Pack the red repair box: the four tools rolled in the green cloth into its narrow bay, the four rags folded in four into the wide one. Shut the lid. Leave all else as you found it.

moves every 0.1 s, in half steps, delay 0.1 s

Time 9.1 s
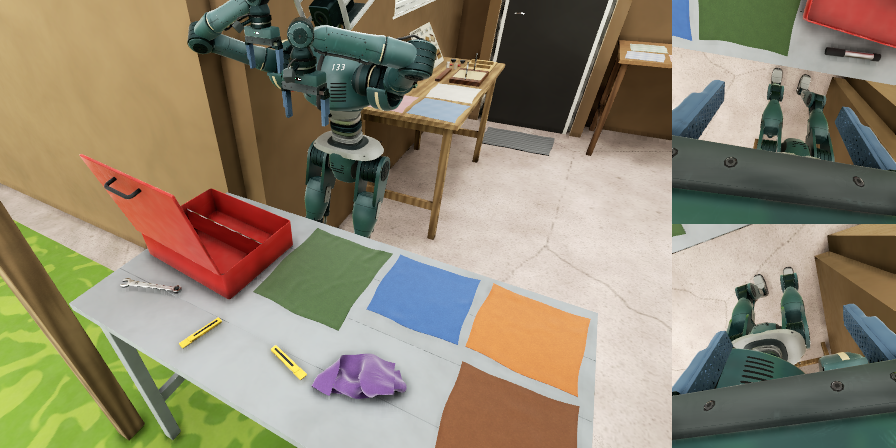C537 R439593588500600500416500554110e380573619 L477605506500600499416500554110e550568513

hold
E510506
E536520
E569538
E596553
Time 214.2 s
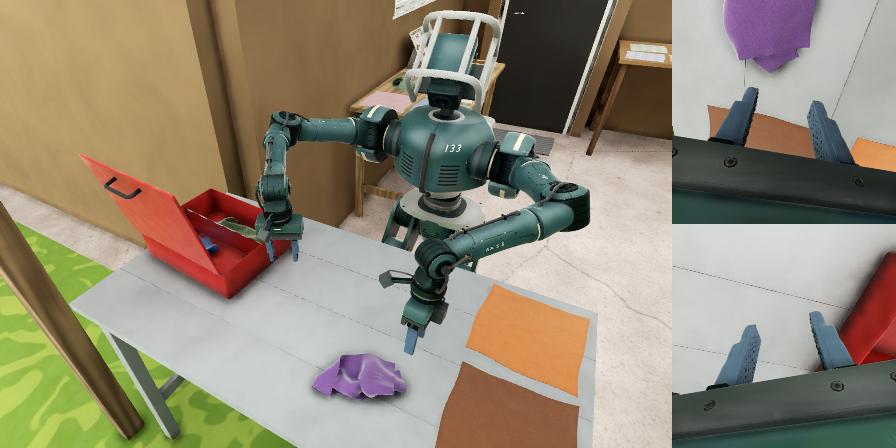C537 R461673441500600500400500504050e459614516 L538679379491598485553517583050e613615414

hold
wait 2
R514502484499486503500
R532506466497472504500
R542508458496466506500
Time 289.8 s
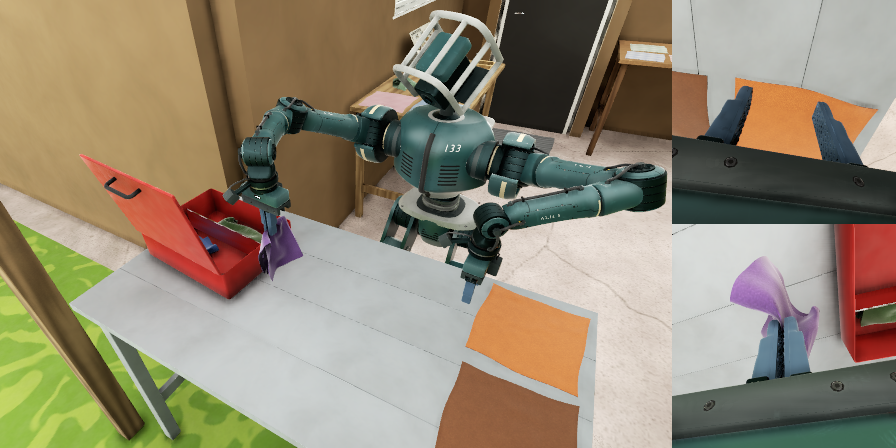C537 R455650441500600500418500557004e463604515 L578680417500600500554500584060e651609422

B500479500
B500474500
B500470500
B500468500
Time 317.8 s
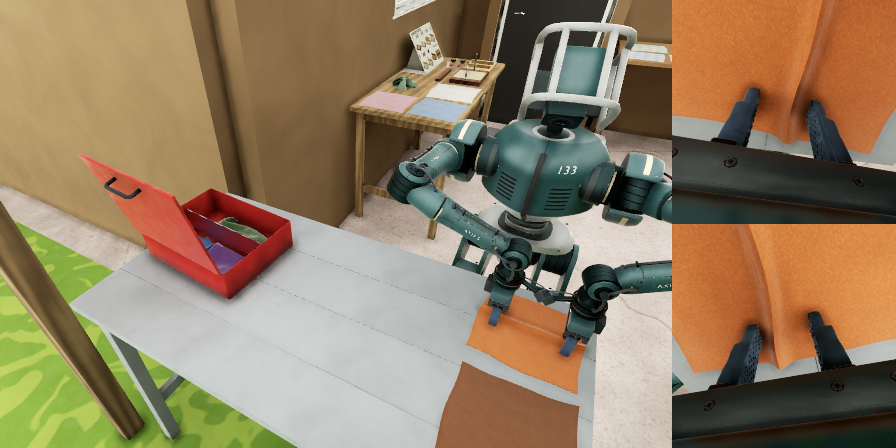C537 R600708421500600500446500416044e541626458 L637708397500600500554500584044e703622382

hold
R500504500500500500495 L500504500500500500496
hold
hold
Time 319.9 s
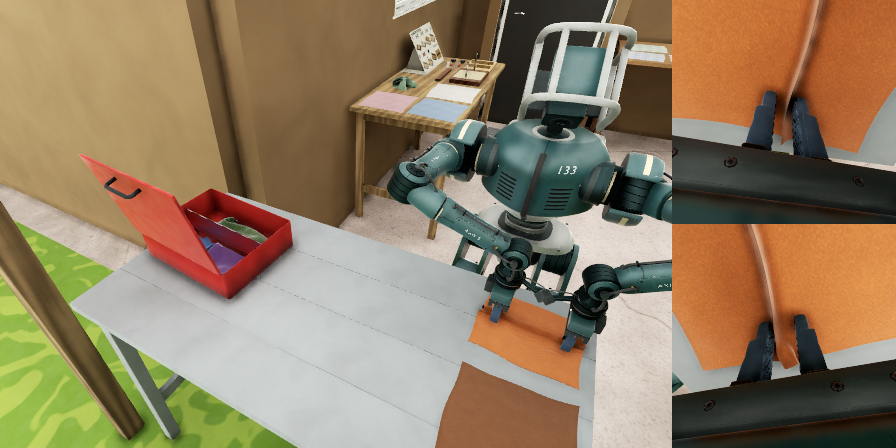C537 R600708421500600500446500416016e541626458 L637708397500600499554501584017e704622382

hold
R499504498500500500492 L500504500502500499491
R499504498500500500492 L500504500502500499491
R498504501500500500493
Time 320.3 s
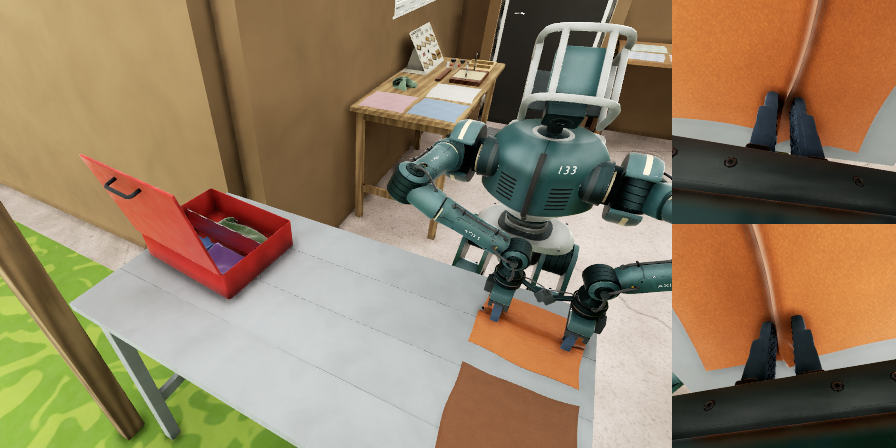C537 R600708421500600500446500416009e541626458 L637708398500600500554500584008e703622382

hold
hold
R498506501
hold
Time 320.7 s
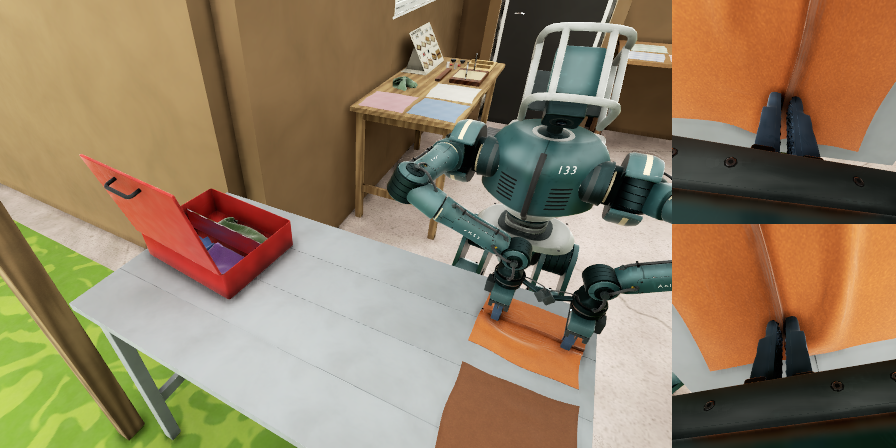C537 R600707421500600499446500416006e541626458 L637708398500600500554500584008e703622382

R498506501503500501490
hold
L501504497500500500495
hold
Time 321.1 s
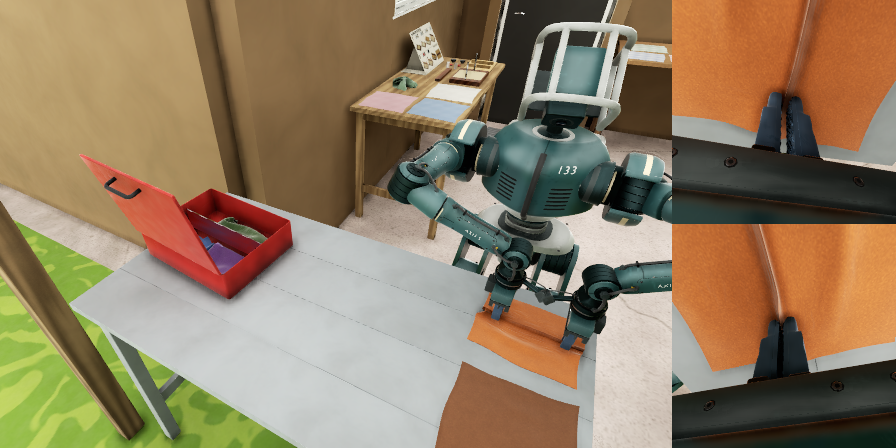C537 R600707420500600500447500415002e541626458 L636708398500600500554500584005e703622382

hold
hold
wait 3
R497490503 L502486499
R497474503 L502470499
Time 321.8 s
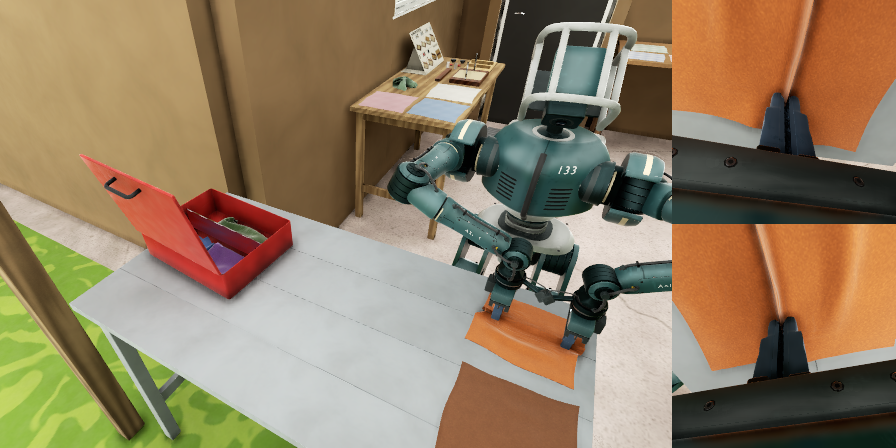C537 R600707421500600500446500416002e541626458 L637707397500600500554500584002e704622382

R496462502 L502460499
R498458501 L504460498
R498458501 L502460499
R499460503e499472507 L502460499e507476506
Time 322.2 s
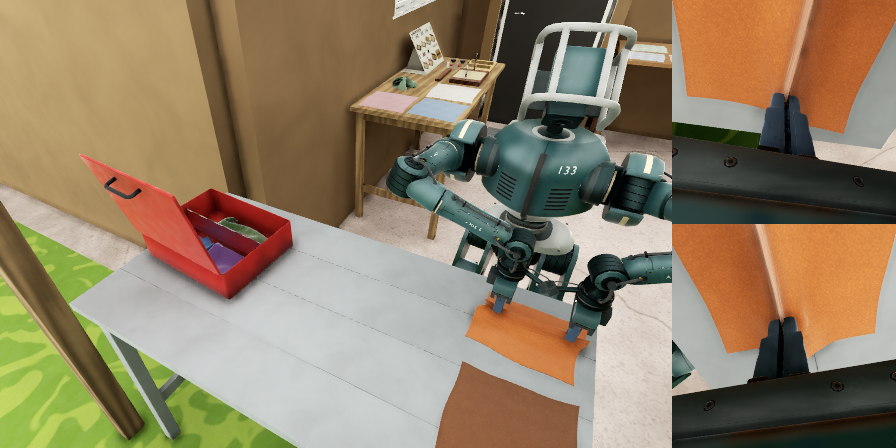C537 R600698421500600500446500416002e540621460 L637698397499600500554500584002e707619383

R497458503 L502458499
R499456503 L504454500
R500454504 L505452502
R501452506 L506452504
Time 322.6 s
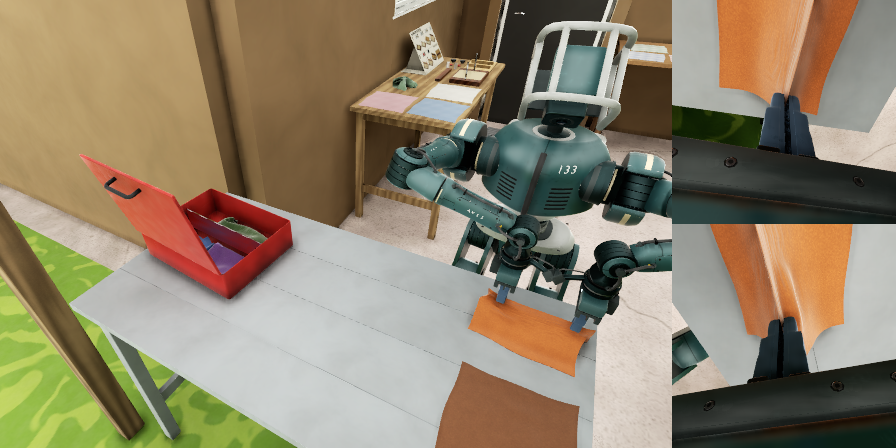C537 R600689421500600500446500416002e540616461 L637689398499600500554500584002e709615385

R501450506 L504450505
R501454506 L504452505
R500470504 L503470503
hold
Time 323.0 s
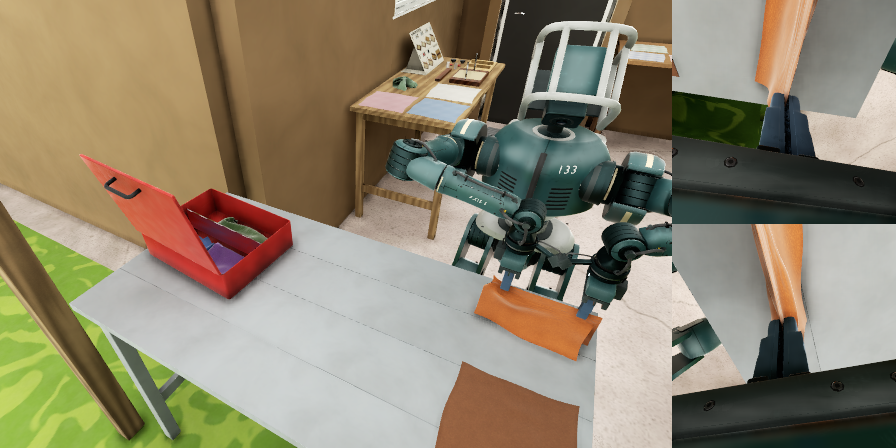C537 R601680422500600500446500416002e539612463 L637680399499600500554500584002e711612386

hold
hold
hold
hold
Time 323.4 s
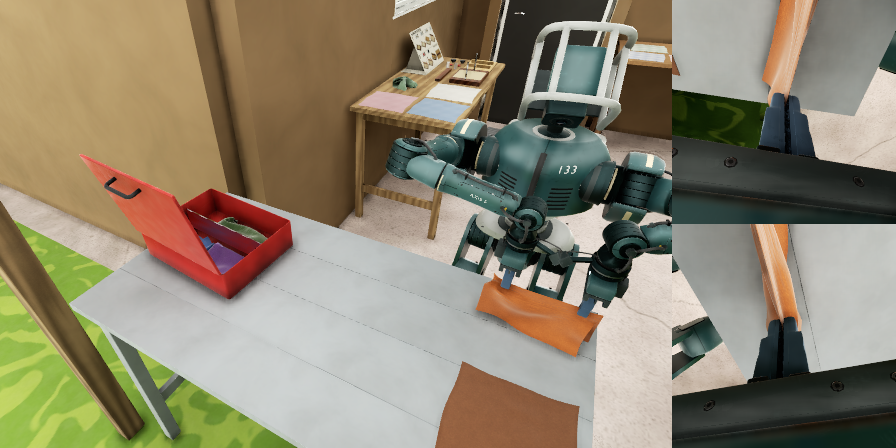C537 R601680422500600500446500416002e539612463 L637680399499600500554500584002e711612386

hold
hold
hold
hold
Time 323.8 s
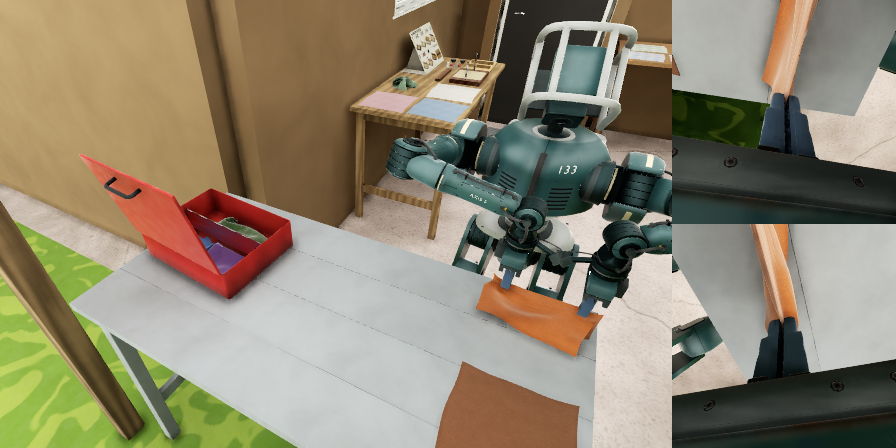C537 R601680422500600500446500416002e539612463 L637680399499600500554500584002e711612386

hold
hold
hold
hold
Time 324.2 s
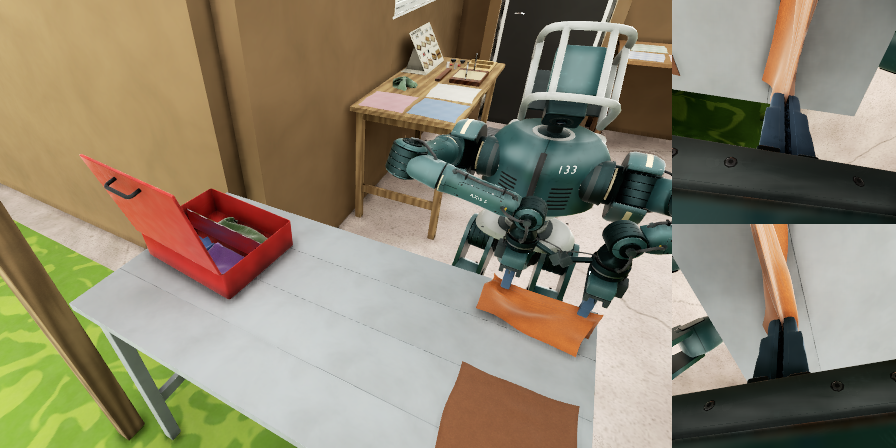C537 R601680422500600500446500416002e539612463 L637680399499600500554500584002e711612386

hold
hold
hold
hold
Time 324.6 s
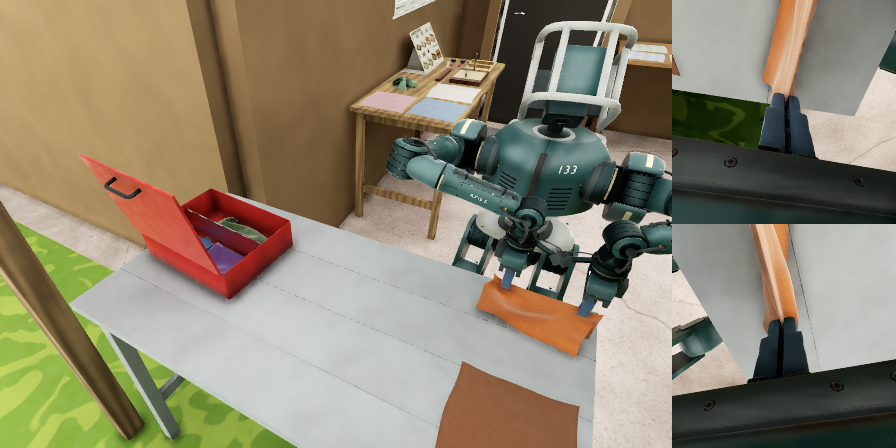C537 R601680422500600500446500416002e539612463 L637680399499600500554500584002e711612386

hold
hold
R497486514e496484510 L500486511
R494472527 L497472523
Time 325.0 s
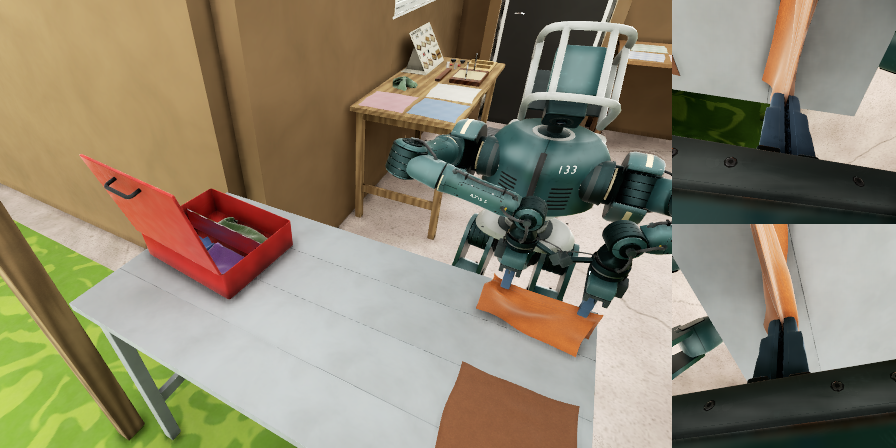C537 R601679423500600500446500416002e539611464 L637679399499600500554500584002e711611387

R483472537 L489470535e477472503
R472480542 L476480541499500498500e462468499
R459488548 L463490546
R451498549 L457498547
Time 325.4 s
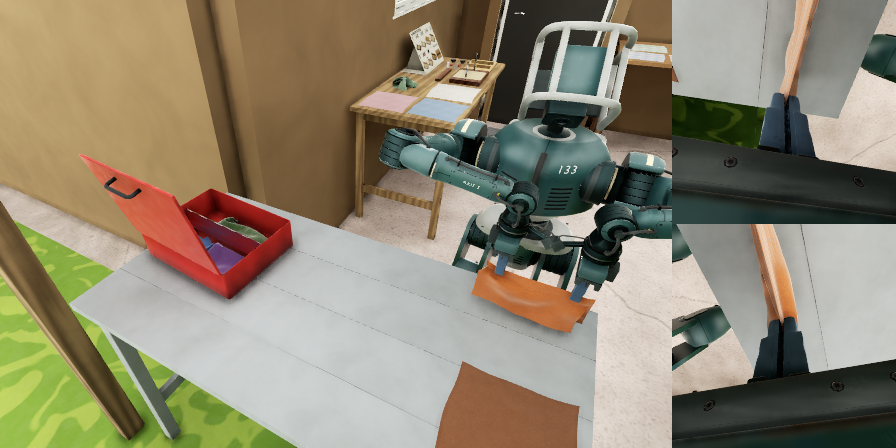C537 R596674431500600500446500416002e533608471 L632674408500600500554500584002e703605386

R451508538502500499500 L455508537501500497500
R453518522504500498500 L457518522503500497500
R459530500508500499500 L464530498507500495500
R468538481510500498500 L473538477507500497500
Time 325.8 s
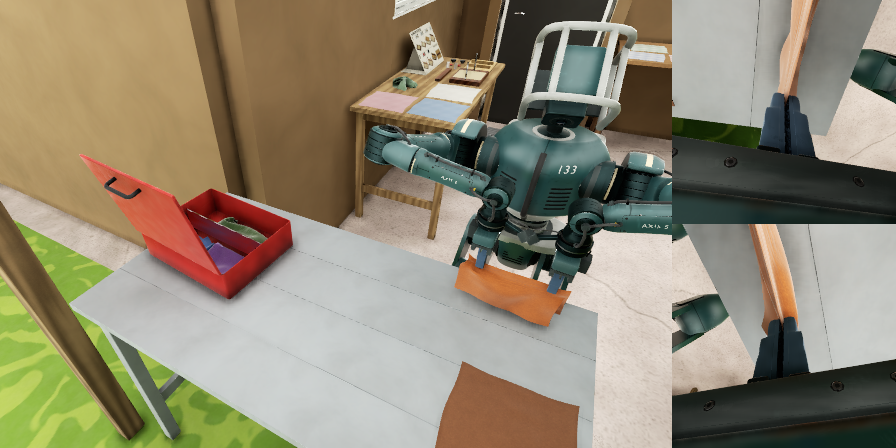C537 R586677436502600502446503416002e526612479 L623677413502600502554497584002e690605384

R474540470509500496500e498524490 L480540467508500494500e476522490
R476540469509500496500 L481540465510500493500e477520492
R474540470511500495500 L479540466509500492500e476524490
R475540467512500493500 L479540466509500492500
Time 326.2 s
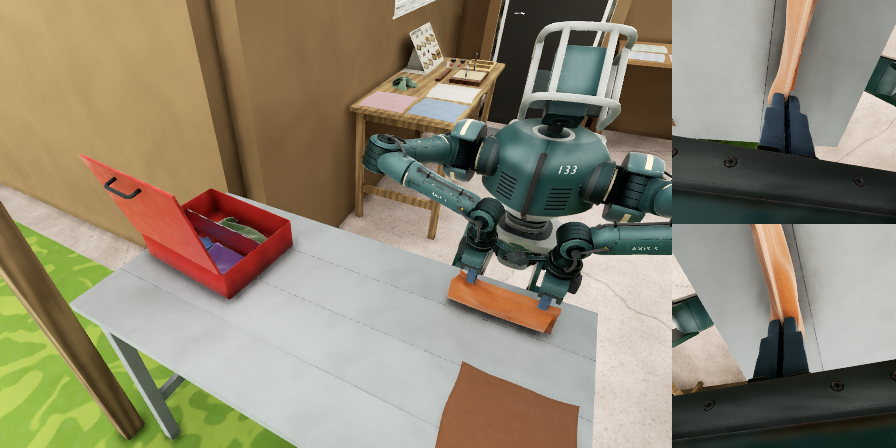C537 R581686429506599509447511416002e526617476 L618686406506599510554489584002e685610382

R477540466514500492500 L481540465511500491500
R477538466514500492500 L481538465513500490500
R477536466514500492500 L481536465515500489500
R477536466516500491500 L481538465515500489500
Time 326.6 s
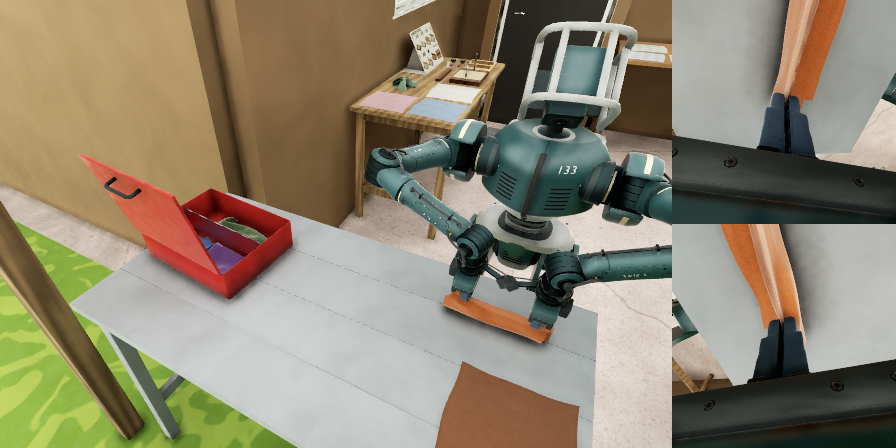C537 R577693422513597519448523418002e528625472 L614693399512597519553477582002e678618381

R477538466516500491500 L478538464515500489500
R477536466516500491500 L478536464515500489500
R478532468518500490500 L479532466515500489500e454530504
R480528469519500490500 L482528468517500489500
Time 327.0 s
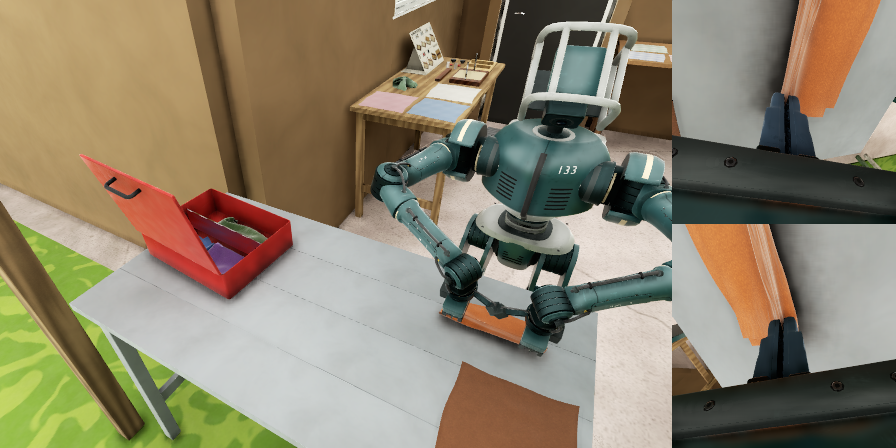C537 R572701415520593531450537422002e532633465 L609701391520593531550464578002e669625381

R481526471519500490500 L482526468519500488500
R482522473519500490510 L484524472519500488510
R488512481512500493507 L490514482512500493507
R494502492503500497515 L497502493505500496514
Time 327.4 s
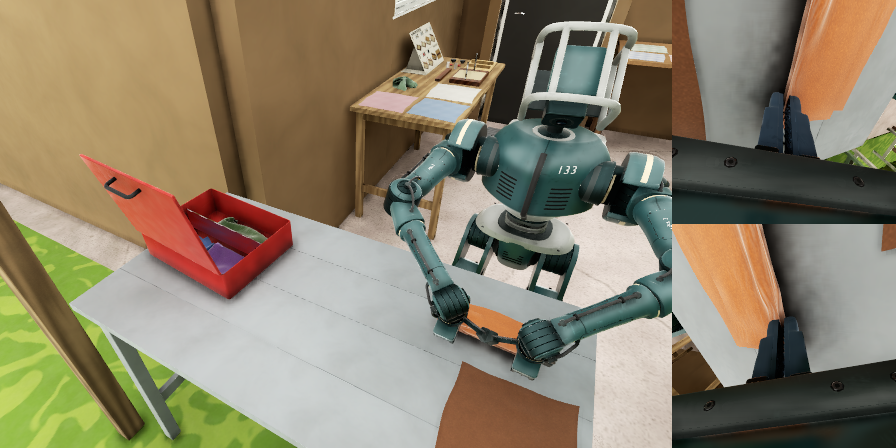C537 R569705410527587542453550427009e540639458 L606705386527587542547450573012e660633383

R499496498500500500500 L497496497
R498494496498500501509 L497494497498500501509
R495484489492500506500e494480502 L493484490492500506500
R491470484485500511504e489462505 L491470484483500511513
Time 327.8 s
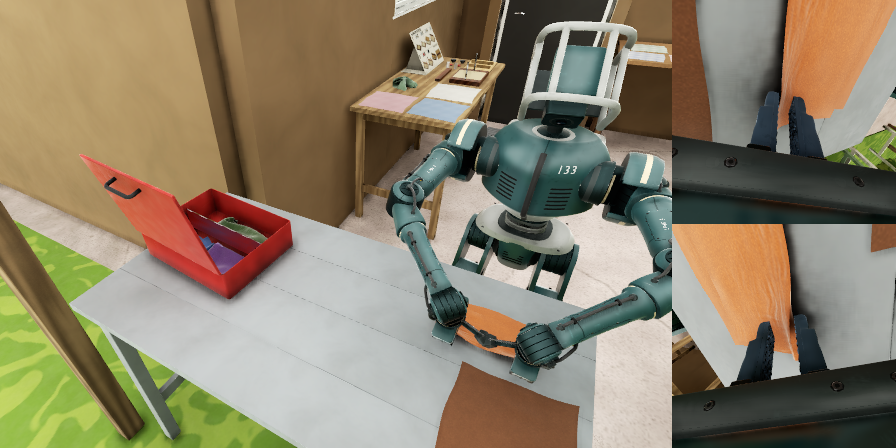C537 R568703409526588540453547426022e540638458 L606703385526588540547452574015e660632383

R493464483482506514500 L491462480479500513500
R497466484484514513505 L498462479481500512507
R511474489488528514500 L508470479484500509500
R522482495493542514504 L519476479486500508504e537468495
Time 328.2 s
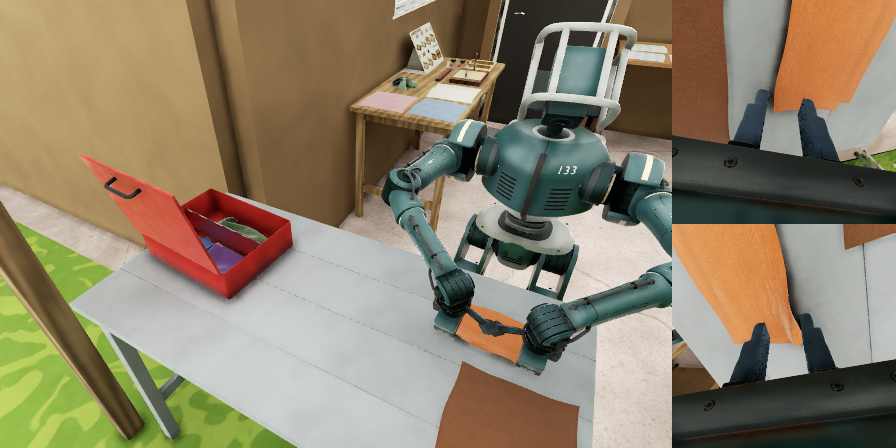C537 R568696406520594527440534427031e537630461 L605696380518594528551467580031e666625381

R530488500495548515500 L526480478488500507500
R531492502497550514504 L526482480490500507504
R532494504497552512500 L529484481492500506500
R529492503497550512504 L527484482492500506504
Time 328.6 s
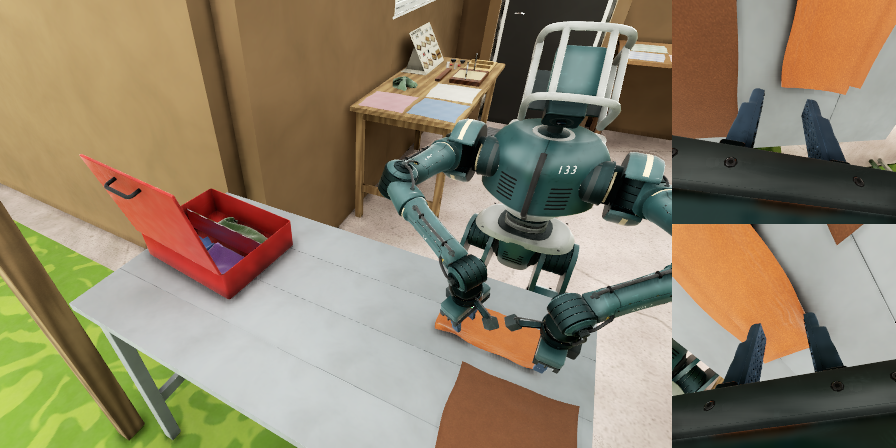C537 R574694406518597517415524453039e535626463 L611692376513597520552476582039e675620380

R531490502498550512500e503470503 L527484482490500507500
R531492502498552512504 L528482479490500507505
R529492503497552512500 L529484481492500506500
R529492503497550512505 L527484482492500506504
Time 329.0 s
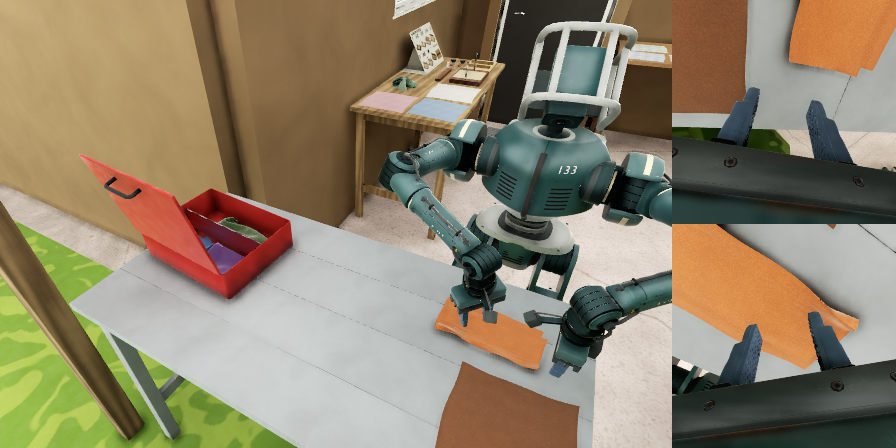C537 R581692406514599509402515488047e536620464 L617688372508599513553485583048e684617380

R530492505498550512500 L527482482492500506500e536484504
R530492505498550512504 L526482480489500505504
R530490505497552512500 L526482480489500505500
R528492504497550512504e525466492 L527484482492500506504
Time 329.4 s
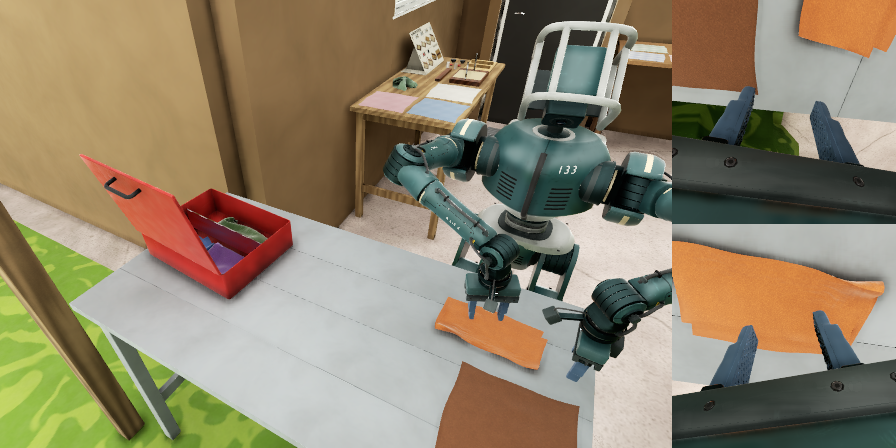C537 R588691407507600503403506524056e539614462 L622684368504600506554493584056e692615381

R528492504497550512500e530464489 L529484481492500506500
R528492504498548510500e530468489 L525484483492500506500
R517494504499530507500e520482491 L515490489
L505498496498500501500
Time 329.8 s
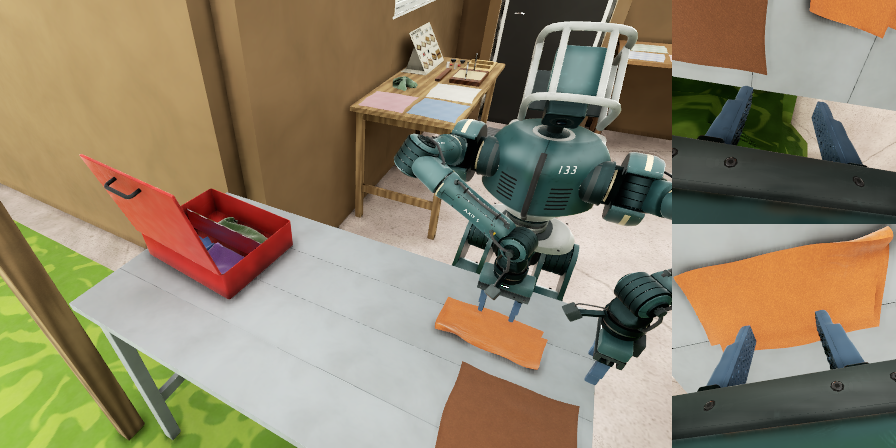C537 R593689408500600500415500553060e545608460 L628681365500600501554500584060e699614383

R499500498500502500500 L500500500
R499500498
hold
R500504500
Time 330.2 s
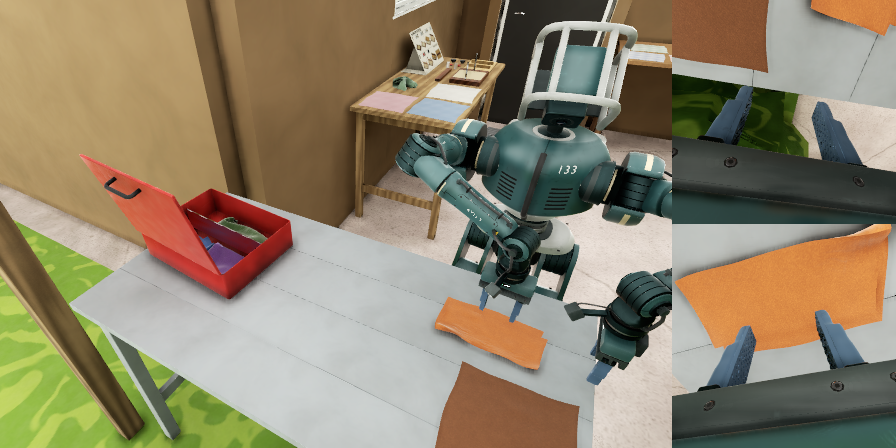C537 R593689408500600500416500554060e545608460 L628681365500600500554500584060e699614383

R498524501
R499544503
R499556503
R498556501
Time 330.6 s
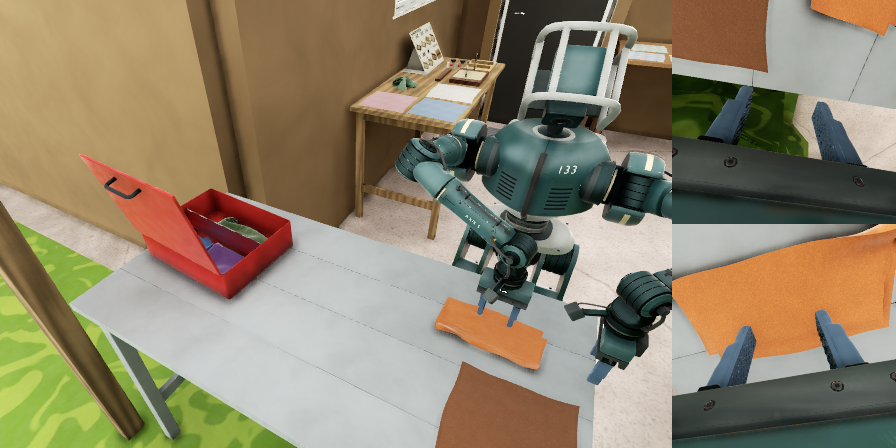C537 R593697408500600500416500554060e545612458 L628681365500600500554500584060e699614383

R498552501
R499542503e505516491
R499528503
R500516500
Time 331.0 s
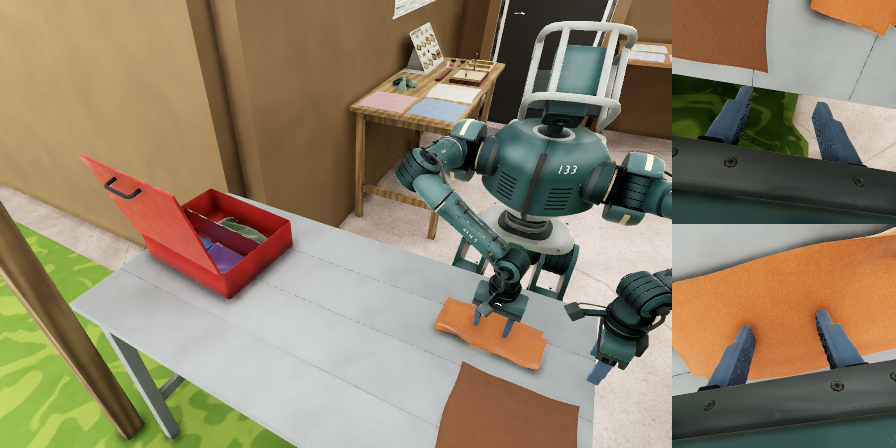C537 R592706409500600500416500554060e546616456 L628681365500600500554500584060e699614383

R500512500
R500510500
R500506500
hold
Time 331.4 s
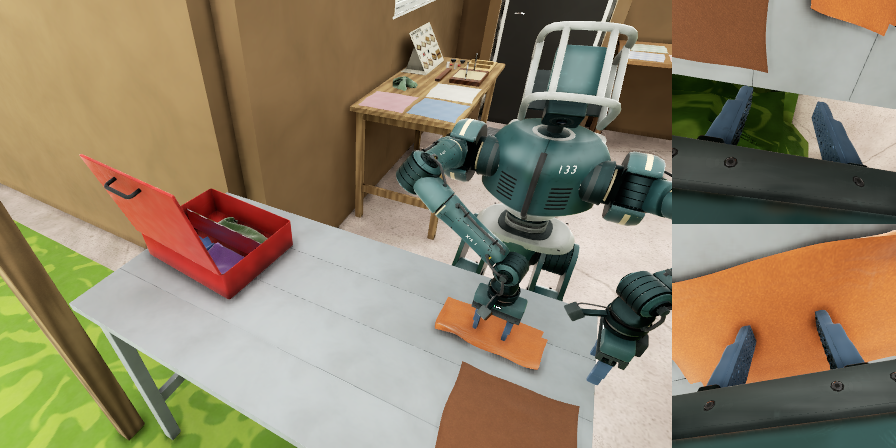C537 R592708409500600500416500554060e546618456 L628681365500600500554500584060e699614383

hold
R500504500500500500495
hold
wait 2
R498504501500500500496
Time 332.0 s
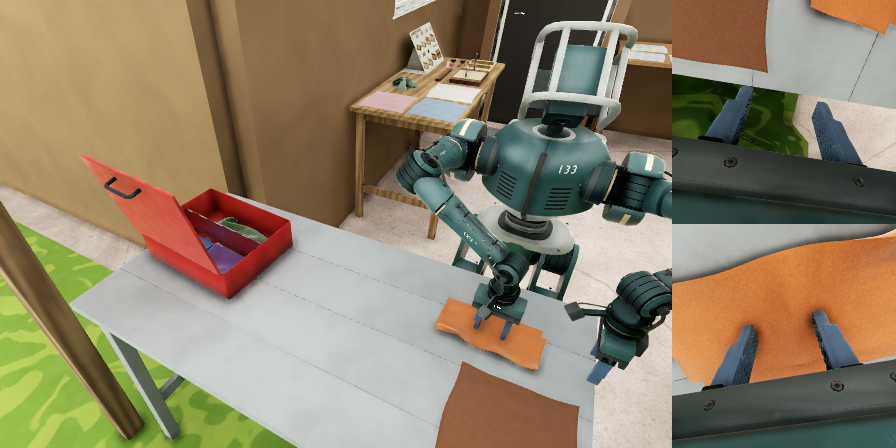C537 R592708409500600500416500554055e546618456 L628681365500600500554500584060e699614383

hold
hold
hold
R500504500500500500496
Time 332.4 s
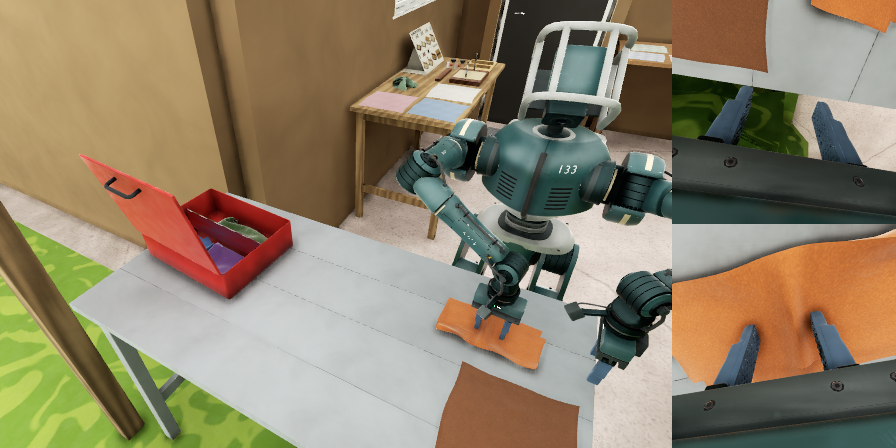C537 R592708409500600500416500554051e546618456 L628681365500600500554500584060e699614383

hold
hold
hold
R498504501500498500495
hold
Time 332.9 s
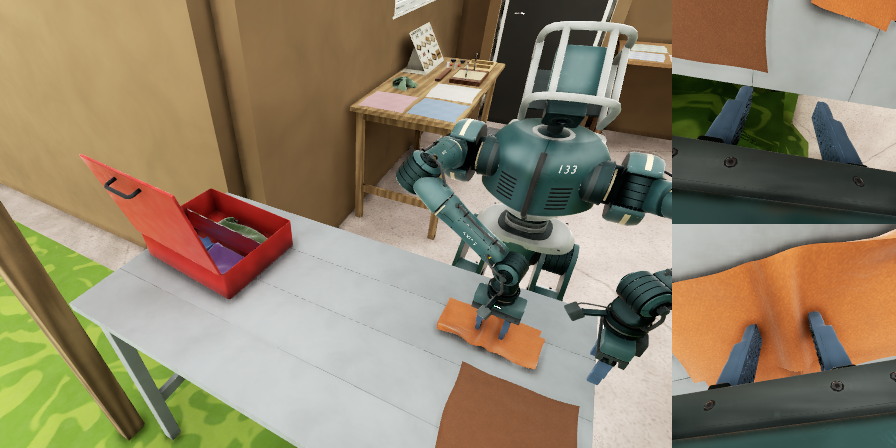C537 R592708409500600500416500554043e546618456 L628681365500600500554500584060e699614383

hold
hold
R500504500500500500497
hold
hold
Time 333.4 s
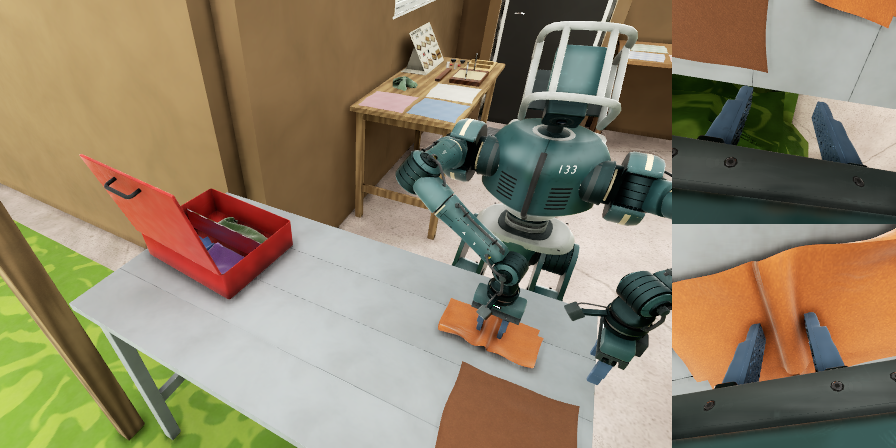C537 R592708409500600500416500554040e546618456 L628681365500600500554500584060e699614383

hold
R500504500500500500490
R500504500500500500490
hold
R500504500500500500503
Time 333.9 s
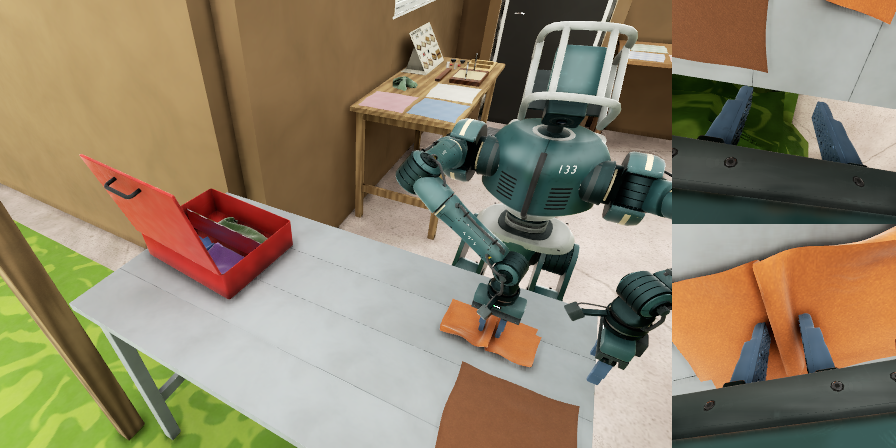C537 R592708409500600500416500554030e546618456 L628681365500600500554500584060e699614383

R500504500500500500494
hold
R498504501
hold
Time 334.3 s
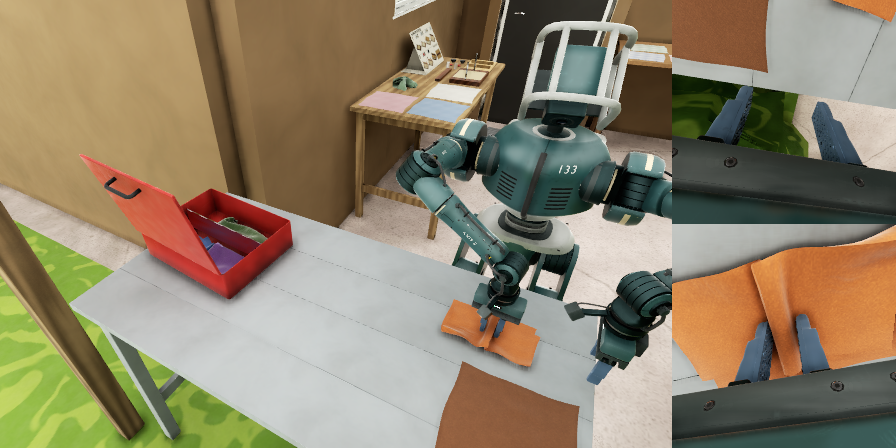C537 R592707409500600499416500554024e546618456 L628681365500600500554500584060e699614383

R498504501502500499492
hold
R500504500
hold
R500504500500500500492
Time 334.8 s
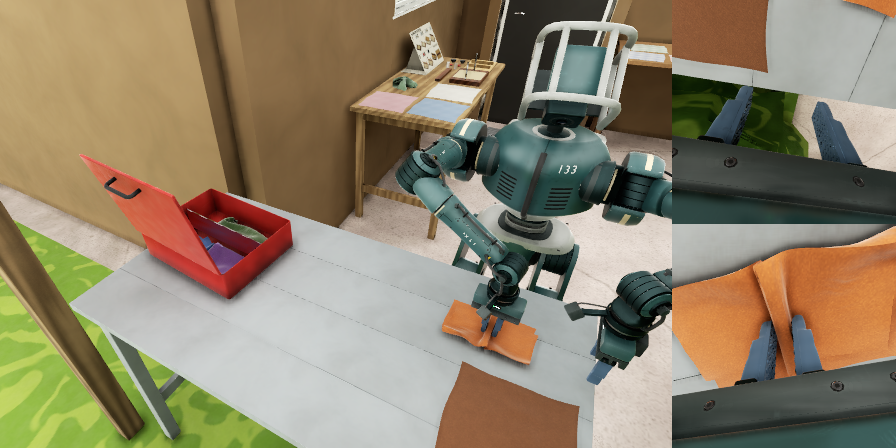C537 R592708409500600500416500554017e546618456 L628681365500600500554500584060e699614383

R500504500500500500492
R500504500500500500494
R500504500500500500494
R500504500500500500495
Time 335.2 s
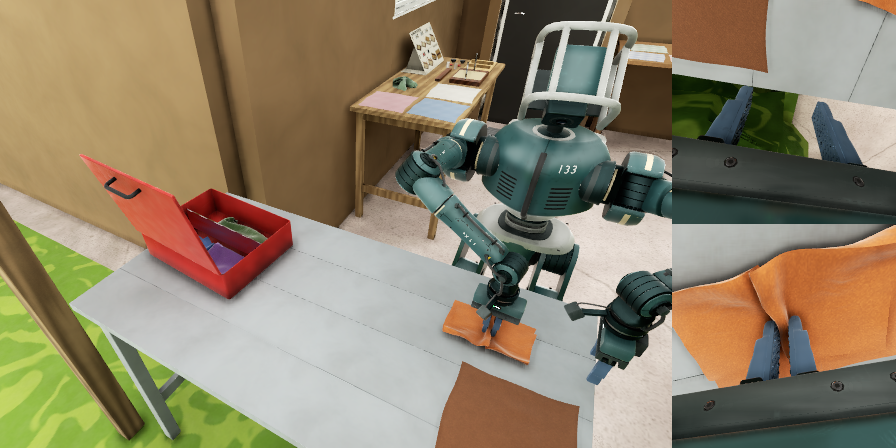C537 R592707409500600500416500554010e546618456 L628681365500600500554500584060e699614383

R500504500500500500495
R500504500500500500495
hold
hold
